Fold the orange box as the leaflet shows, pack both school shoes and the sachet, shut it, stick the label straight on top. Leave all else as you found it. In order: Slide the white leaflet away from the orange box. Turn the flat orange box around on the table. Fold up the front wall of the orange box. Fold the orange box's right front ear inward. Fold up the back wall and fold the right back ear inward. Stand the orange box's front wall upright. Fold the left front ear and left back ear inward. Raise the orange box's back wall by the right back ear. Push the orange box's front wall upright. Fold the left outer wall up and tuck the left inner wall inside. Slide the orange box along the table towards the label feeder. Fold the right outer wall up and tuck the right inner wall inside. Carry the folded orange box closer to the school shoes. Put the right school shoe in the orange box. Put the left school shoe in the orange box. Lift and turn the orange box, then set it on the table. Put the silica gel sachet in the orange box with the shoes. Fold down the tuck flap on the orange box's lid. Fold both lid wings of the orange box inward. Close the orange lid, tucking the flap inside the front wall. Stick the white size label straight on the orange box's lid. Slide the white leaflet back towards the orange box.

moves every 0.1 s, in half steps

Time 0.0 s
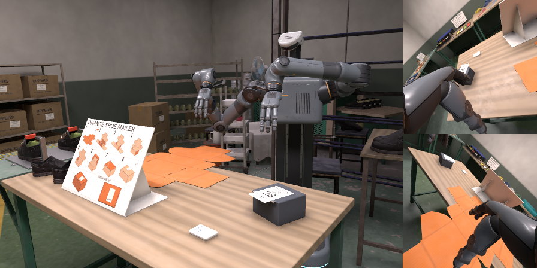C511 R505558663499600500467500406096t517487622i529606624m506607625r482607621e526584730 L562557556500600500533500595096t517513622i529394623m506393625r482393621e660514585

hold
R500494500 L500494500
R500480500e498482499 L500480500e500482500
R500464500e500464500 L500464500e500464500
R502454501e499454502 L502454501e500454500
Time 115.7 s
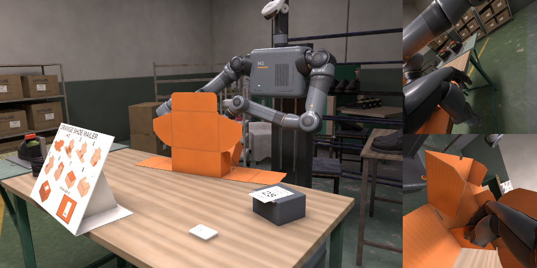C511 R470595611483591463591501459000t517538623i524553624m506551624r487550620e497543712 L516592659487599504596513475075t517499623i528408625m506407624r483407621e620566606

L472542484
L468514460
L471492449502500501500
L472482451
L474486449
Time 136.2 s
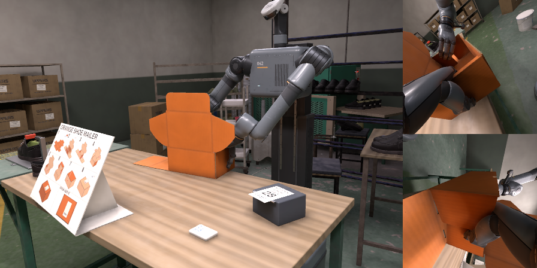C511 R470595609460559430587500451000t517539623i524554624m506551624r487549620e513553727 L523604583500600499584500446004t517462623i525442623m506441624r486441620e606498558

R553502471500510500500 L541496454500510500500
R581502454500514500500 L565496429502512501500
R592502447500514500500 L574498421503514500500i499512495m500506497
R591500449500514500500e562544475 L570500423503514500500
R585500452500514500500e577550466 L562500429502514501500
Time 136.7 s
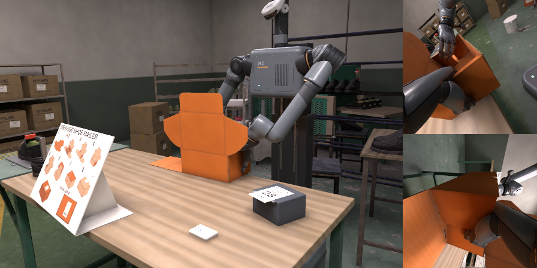C511 R489595599453560435581500442000t517539623i524554624m506551624r487549620e523560724 L539604566500600500578500437004t517462623i525442624m506441624r486441620e619497554

R581500454499514502500e586548461 L560498433500514500500
R584500454499514502500 L562498434500514500500
R585498452500516500500 L563498432502514501500
R585498452500516500500e590526453 L562500429503516500500
R578498455499514502500e562514462 L556500437501514498500
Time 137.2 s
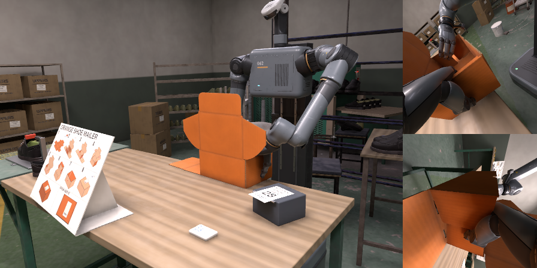C511 R510595586444560442572500431000t517539623i524554624m506551624r487549620e547570712 L556604548500600500569500427004t517462623i525442624m506441624r486441620e629497553

R549498472 L534500463500508500500
R517498491 L511498489
hold
R499500502 L495500504
L496500502
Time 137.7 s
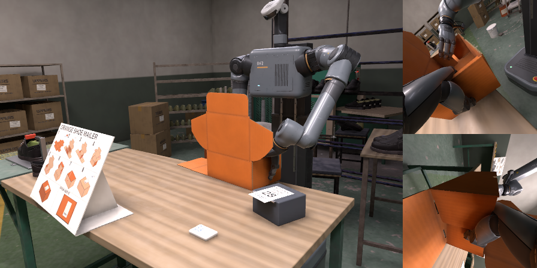C511 R516595583442559444570501428000t517539623i524554624m506551624r487549620e551571710 L561604543500600500566500425004t517462623i525442624m506441624r486441620e630498552

L500500500
hold
Rt501511496i499493497m500495497r500499500 L499502502
Rt500499500i500500501m500499500r500499500 L499508502
R498490503505500494500i500501500m500501500r500501500e480500500 L499508502
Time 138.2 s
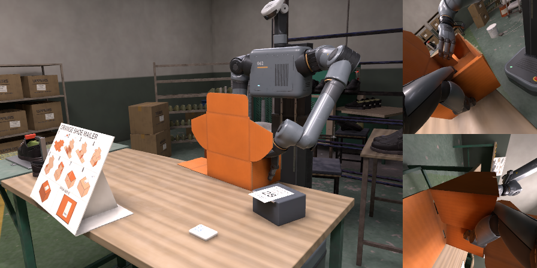C511 R516595583442559444570500428000t517538623i524555625m506551625r487549620e551571710 L560604543500600500566500425004t517462623i524442623m506442624r486441620e630498552

R494474511515500484500t500499500i500501500m500502500r500502500e448496498 L502508501
R488460519521498476500t500499499i500502499m500502499r500503500e432492493
R485448526524498473500t500498500i500503500m500503500r500503500
R486448527525502468500t500491500i501509500m500511500r499507499
R490456520523512457500t500486500i501514500m500514500r499512500
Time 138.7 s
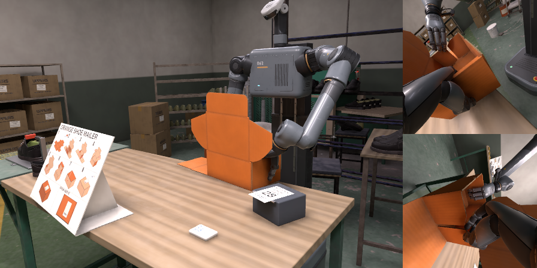C511 R515585589457579456570498428008t517533623i525559625m506557625r487554620e537569707 L560604543500600499566500425004t517462623i524442623m506442623r486441620e630498552

R491466515522520449500t500483500i502516500m500517500r499517501
R492470514525524446500t500482500i502518500m500517500r498518502
R493474515525524446500t500482500i502518500m500518500r498519501
R492478514523524444500t500482500i502518500m500519500r498521500e476494472
R491480511522524446500t500484500i502517500m500519500r498517501e474492478
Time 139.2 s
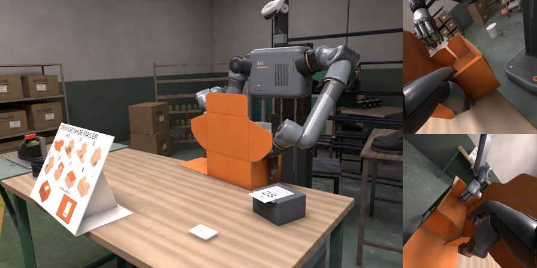C511 R514578594496598481548485414063t517506623i527587625m506585625r484583621e533569697 L560604543500600499566500425004t517462623i524442623m506442623r486441620e630498552

R489484511522522446500t500485500i502516500m500519500r498518500
R491490511522524446500t500487499i501513499m500516500r499515500e485494483
R491496508521526450500t500491499e481494498
R490498510517532465500i500503499r499508499
R490502513511542486500
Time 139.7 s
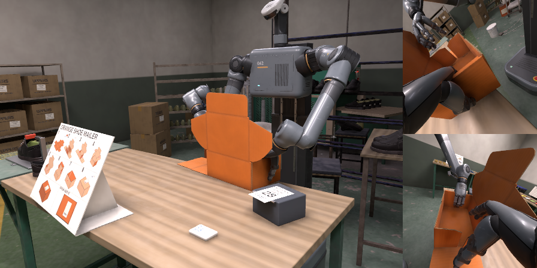C511 R513575598537593494518487403096t517488622i529605624m506607625r482604621e530567694 L560604543500600499566500425004t517462623i524442623m506442623r486441620e630498552

R492504514507550501500
R490506513506554505500e533510546
R489506511505552506500e524506547
R489508511505552506500e535506533
R491510508505550504500e536504525
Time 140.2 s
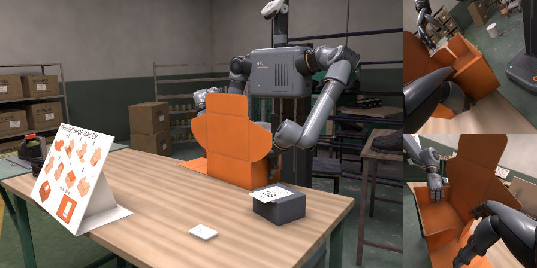C511 R510576601529594483470492405096t517487622i529606623m506607625r482607621e539570705 L560604543500600499566500425004t517462623i524442623m506442623r486441620e630498552

R494512505504546501500e520500526 Lt504477491
R492518504504540501500e522500517
R492528504504536498500e529502512
R495534504502534494500e521502516
R496536502501534496500e512500520
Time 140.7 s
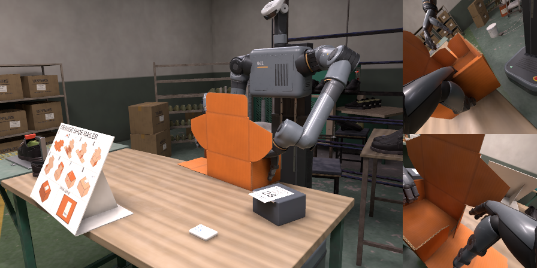C511 R508581602523594476439495421096t517487622i529606623m506607625r482607621e546570709 L560604543500600499566500425004t517462623i524442623m506442623r486441620e630498552

R500542500501528496500e507498521
R505546494498518496500e505498516
R511544486497510498500
R521534476500506500500e511502493
R535520459506504505500e488502476
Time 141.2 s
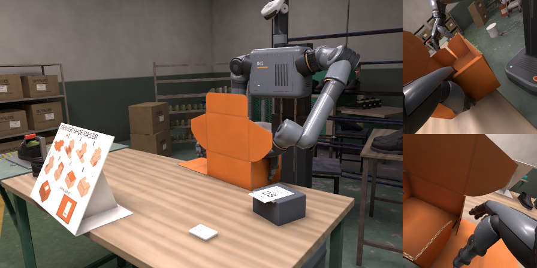C511 R510593599521593471425497434096t517487622i529606623m506607625r482607621e548570712 L560604543500600499566500425004t517462623i524442623m506442623r486441620e630498552

R551506438513502513500e465502450
R565500429518500516500e446500433
R575498426516500515500e449496419
R566498438514500511500e462492425
R543498460511500509500e475492445
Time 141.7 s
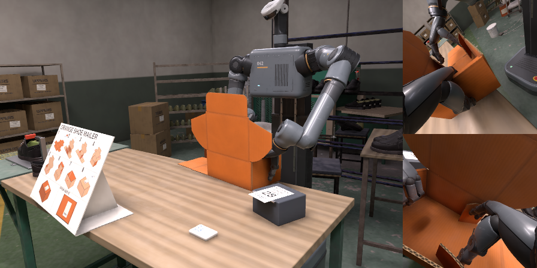C511 R526594583509598484424496435096t515488622i529605624m506607625r482607621e537570694 L560604543500600499566500425004t517462623i524442623m506442623r486441620e630498552

R518500481506500505500t503498500e483494469
R497500490
R486500492
R483500489
R482498496
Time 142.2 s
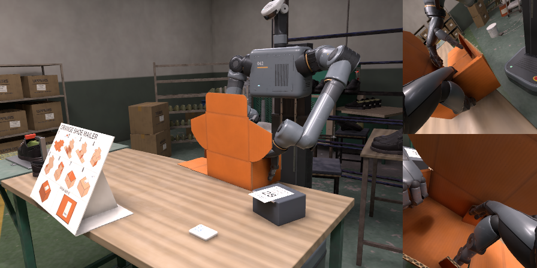C511 R526594580507599487424496435096t518487622i529606624m506606625r482607621e534569689 L560604543500600499566500425004t517462623i524442623m506442623r486441620e630498552

R485494509497500498500t500499500
R479482530494492495500e501502538
R469462549494482495500t499498499m500502499e492500559
R464442553495468496500e465490559
R465428541498450499500m500500499
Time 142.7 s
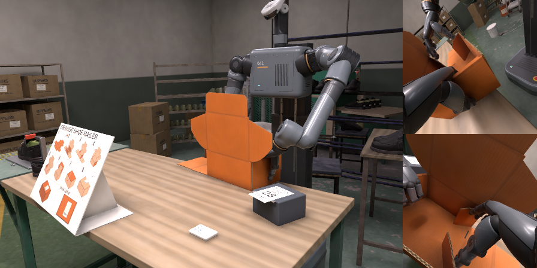C511 R520585588512598484434496425096t517487622i529606624m506608624r482607621e530568700 L560604543500600499566500425004t517462623i524442623m506442623r486441620e630498552

R468434531499440504500m500499500
R469456534494438508500t500501501
R466476544491438508500 Lt505477490
R461486553488440509500
R457492558485440509500
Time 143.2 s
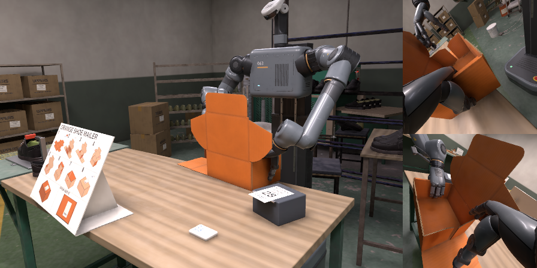C511 R511574600513598485486487402096t517487622i529606623m506607624r482607621e514557716 L560604543500600499566500425004t517462623i524442623m506442623r486441620e630498552

R455496564484440508500
R465498551488454506500
R480500525494478501500
hold
hold
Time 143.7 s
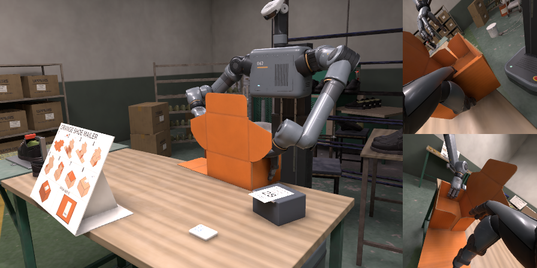C511 R504573610514597481519479404096t518487622i529606623m506607624r482607621e507547728 L560604543500600499566500425004t517462623i524442623m506442623r486441620e630498552

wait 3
R500500500
hold
R500500500
hold
hold
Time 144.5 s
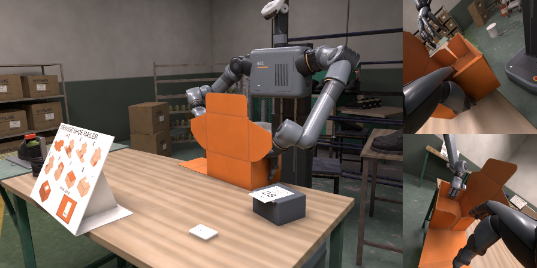C511 R504573610514597482518479404096t518487622i529606623m506607624r482607621e507547728 L560604543500600499566500425004t517462623i524442623m506441624r486441620e630498552

hold
hold
hold
hold
hold
hold
hold
hold
hold
hold
hold
hold
hold
hold
hold
hold
hold
hold
hold
hold
hold
hold
Lt503477490m500505498
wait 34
Lt504476490r500501500
hold
hold
hold
hold
hold
hold
hold
hold
hold
hold
hold
hold
hold
hold
hold
hold
hold
hold
hold
hold
R489520547487494500500t499508502i500498501m500496500r500497500e534494554
R478540597476490499500t499511501i499492501m500491500r501491500e565484602
R472552615471490498500t499509501i499489501m500487500r501488500e578482601
R469554608472490496500t500505500i499494500m500494500r501494500e580492573 L499506502
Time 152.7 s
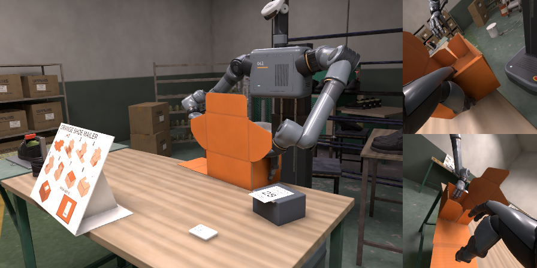C511 R500581628517593466524463410082t517498623i528596625m506596624r483597621e518545744 L560604543500600499566499425004t517462623i525442623m506441624r486441620e630498552

R466560595472490496500t500503500i500495500m500495500r500495500 L500508500
R464562589472492496500t500505500i500498500m500499500r500497500
R457564588474502498500t500509501i500496501m500497500
R451568586476510499500t500500501i500499500m500499500
R454574576477514497500t500498500
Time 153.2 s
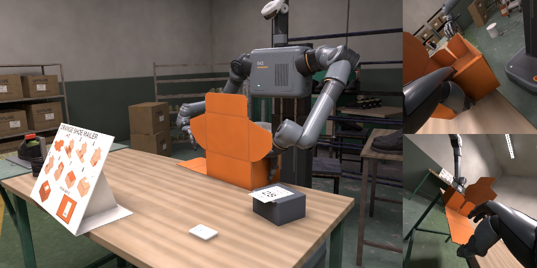C511 R490596650518582446524443421072t517504624i528593625m506593624r483594621e537549749 L560604543500600499566500425004t517462623i525442623m506441624r486441620e630498552

R459580562478512496500
R475590536478504496500
R490600513478494496500
R498602496478488493500
R503592487479484494500
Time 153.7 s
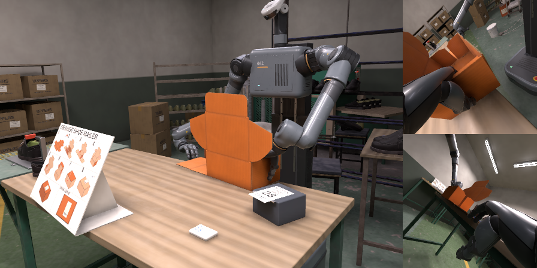C511 R483619658522567429520426436075t517501624i528593625m506593624r483594621e534560733 L560604543500600499566500425004t517462623i525442623m506441624r486441620e630498552

R516564472484486495500
R528536461489488494500
R530514458495490496500
R529496456497492498500
R520466465500494500500
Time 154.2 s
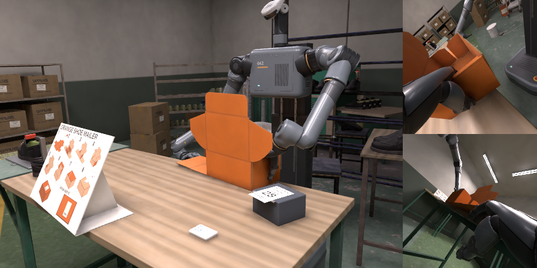C511 R490627647533557425523418447076t517501624i528593625m506593624r483594621e528564718 L560604543500600499566500425004t517462623i525442623m506441624r486441620e630498552

R510436475502496501500e540504533
R502412481504496501500
R500398480508496503500
R506394476508494503500
R516396472508494503500
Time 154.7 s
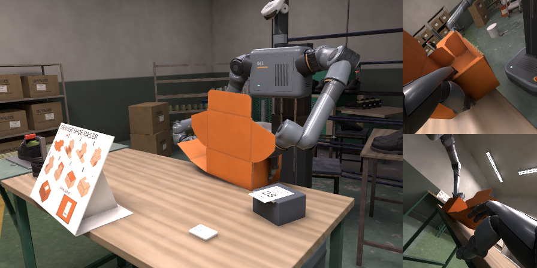C511 R493602641534563430528422444075t517501624i528593625m506593624r483594621e536563730 L560604543499600500566500425004t517462623i525442623m506441623r486441620e630499552

R523404464508496503500 L502506501
R528408454506496505500
R536416444506496505500m500501501
R542424436509496505500e484490508
R548432428509494505500
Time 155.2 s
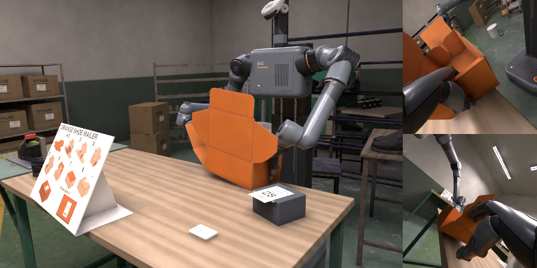C511 R503579627534570437534429439076t517501624i528593625m506593625r483594621e536559735 L560604543499600500566500425004t517462623i525442623m506441623r486441620e630499552

R552442424508494506500
R555456419508494506500
R559468417511494506500m500500499
R562482414511494506500
R558490419509494507500
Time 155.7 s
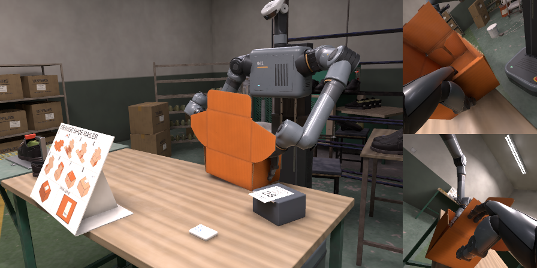C511 R519571606534577447541437434075t517501624i528592625m506593624r483594621e526560727 L560604543499600500566500425004t517462623i525442623m506441623r486441620e630499552

R536496450
R512498484
R501500498500500500500i500502500
hold
hold
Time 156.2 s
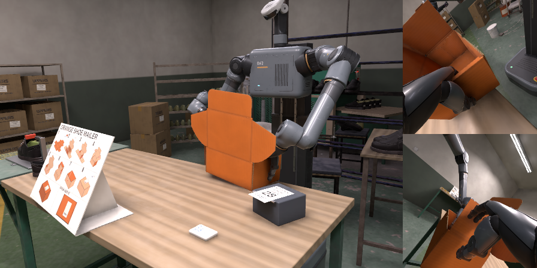C511 R522570602533579448543438434075t517501624i528592625m506593624r483594621e523561723 L560604543499600500566500425004t517462623i525442623m506441623r486441620e630499552

R496520492503496502500
R496536482508492506500
R504540465512494507500
R512540451515496509500
R511542443517494514500
